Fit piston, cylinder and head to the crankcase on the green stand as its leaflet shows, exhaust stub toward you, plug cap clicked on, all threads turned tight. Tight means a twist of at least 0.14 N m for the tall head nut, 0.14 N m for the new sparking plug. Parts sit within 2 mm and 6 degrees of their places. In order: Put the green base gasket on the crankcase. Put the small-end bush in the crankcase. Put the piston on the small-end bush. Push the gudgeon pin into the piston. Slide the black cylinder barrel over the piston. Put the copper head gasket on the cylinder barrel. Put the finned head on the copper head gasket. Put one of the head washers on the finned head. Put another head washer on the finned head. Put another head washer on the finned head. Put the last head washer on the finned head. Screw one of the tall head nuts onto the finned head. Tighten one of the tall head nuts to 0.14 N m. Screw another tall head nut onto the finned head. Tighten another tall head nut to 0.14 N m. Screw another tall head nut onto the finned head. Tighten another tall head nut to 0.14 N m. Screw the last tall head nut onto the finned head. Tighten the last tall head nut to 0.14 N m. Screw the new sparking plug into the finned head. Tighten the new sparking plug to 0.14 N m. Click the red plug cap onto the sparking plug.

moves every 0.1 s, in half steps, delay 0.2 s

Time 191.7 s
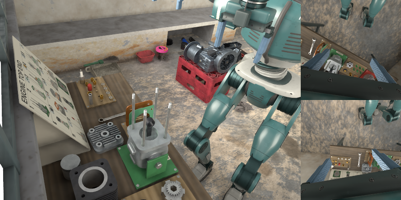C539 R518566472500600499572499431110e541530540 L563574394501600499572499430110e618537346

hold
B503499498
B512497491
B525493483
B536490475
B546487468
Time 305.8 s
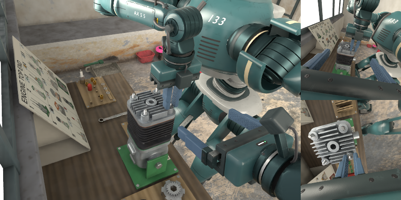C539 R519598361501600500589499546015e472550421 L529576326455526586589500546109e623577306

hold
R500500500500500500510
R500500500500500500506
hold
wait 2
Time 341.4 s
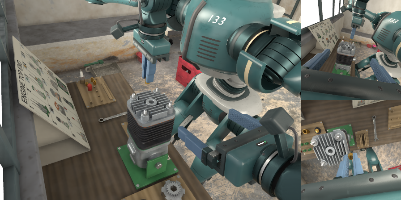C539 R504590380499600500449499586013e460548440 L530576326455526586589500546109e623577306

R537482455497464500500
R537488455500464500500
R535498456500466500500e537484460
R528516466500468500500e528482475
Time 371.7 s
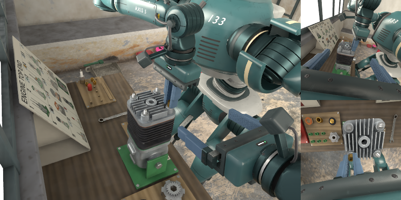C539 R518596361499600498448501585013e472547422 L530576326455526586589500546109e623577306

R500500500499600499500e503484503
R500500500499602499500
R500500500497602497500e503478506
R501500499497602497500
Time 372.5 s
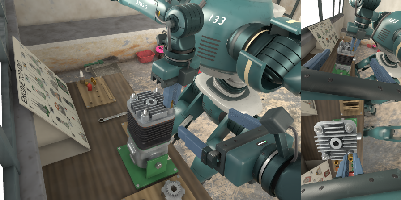C539 R518596361499600499585501552013e474539423 L530576326455526586589500546109e623576306

R499500499497600500500
R499500499497602500500e513472504
R499500499499602499500
R499500499499602499500e516470504
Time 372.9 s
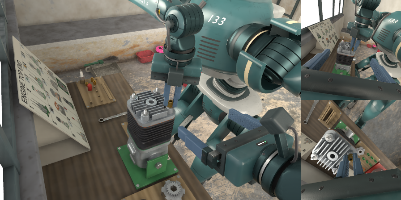C539 R518596361500600498598500478013e476534424 L530576326455526586589500546109e623577306

R499500499499602499500
R499500499499602499500
R499500499499602499500e521468504
R499500499500602500500
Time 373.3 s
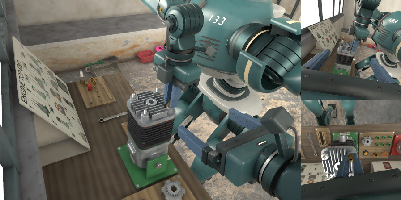C539 R518596361500600498554499416013e479528425 L530576326455526586589500546109e623576306

R499500499500602500500
R499500499499578501500
R499500499499538501500
hold
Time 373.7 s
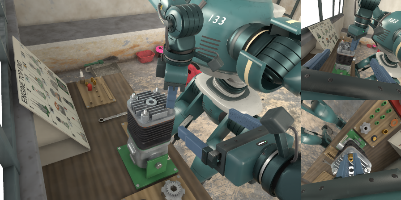C539 R518596361500600499479499402013e484521426 L530576326455526586589500546109e623576306

hold
R500500500499502499510
R500500500499502499509
hold
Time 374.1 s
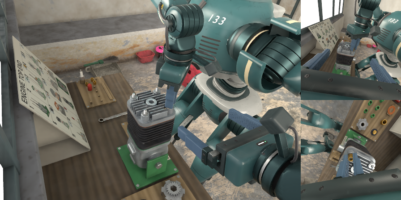C539 R518596361499600499464498407013e485520426 L530576326455526586589500546109e623576306

hold
R500498500e507492501
R497480503500496500500
R494462508500490500500
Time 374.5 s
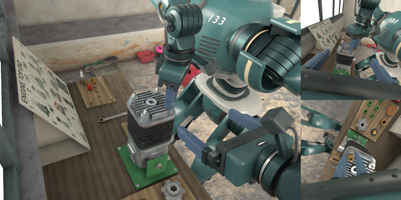C539 R518596361500600498463498407022e484520426 L530576326455526586589500546109e623576306

R482460524500480500500
R470468538501468501500
R460484551500464500500
R459502558501464499505
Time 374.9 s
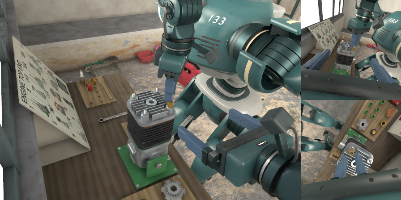C539 R516590364500600498471498404022e483518430 L530576326455526586589500546109e623576306

R457514559501462499500
R459520558500462500500e459514555
R459522558501464501500e463514556
R459524558501464501500e463522556
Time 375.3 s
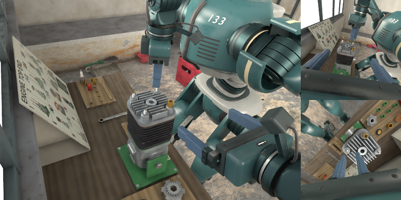C539 R508589376501600498499498400027e473520443 L530576326455526586589500546109e623576306

R457528556501462499500e465526558
R457528556501464499500
R460528556501464501500
R462530555501464501500
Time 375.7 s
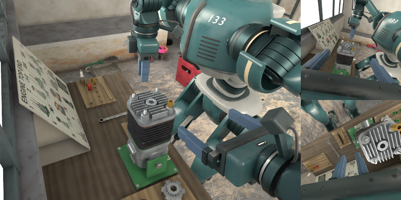C539 R498595389501600498528498404027e465524456 L530576326455526586589500546109e623577306

R459530555501462499500
R459532555501462499500
R462532555501464501500
R462532555501464501500
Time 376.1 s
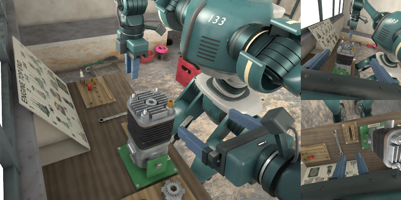C539 R489601401501600499554498416027e459531470 L530576326455526586589500546109e623577306

R460532554500464500500e497528562
R460534554500464500500
R462534555501462499500
R463534554503462500500
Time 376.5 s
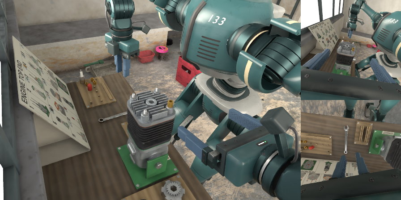C539 R481608414501600499575498434027e457539484 L530576326455526586589500546109e623577306

R462536552501462501500
R462536552500464500500
R463534554500464500500
R463534554500464500500
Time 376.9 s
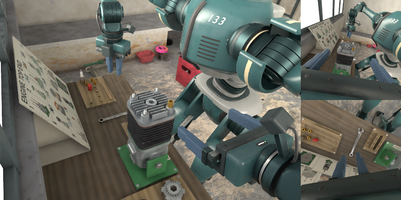C539 R472616426501600500591499458027e458547499 L530576326455526586589500546109e623576306

R462536552500464500500e524522552
R462538552500462500500e524518544
R463536551501462501500
R462538552501462501500
